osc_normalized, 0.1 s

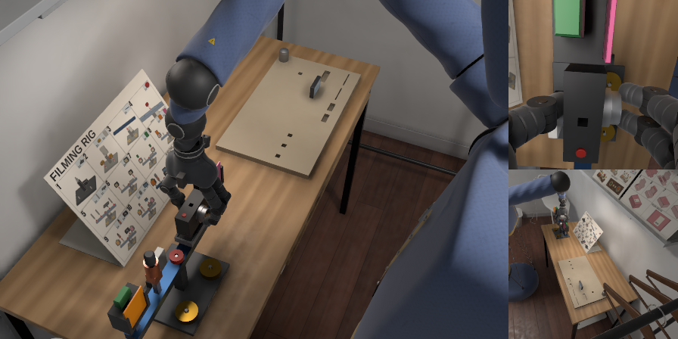R 605 79 199, 0 0 -100, -96 -29 0, 46, tips 0 -35 176, 15 34 178, -15 34 177. Base. Camera 21 590 1156, 43 -52 -73, -77 -64 0

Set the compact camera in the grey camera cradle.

[0.001, -0.001, -0.012, 0.000, 0.000, 0.000, 0.59, 0.000, 0.000, 0.000, 0.000, 0.000, 0.000, 0.000, 0.000, 0.000, 0.000, 0.000, 0.000]
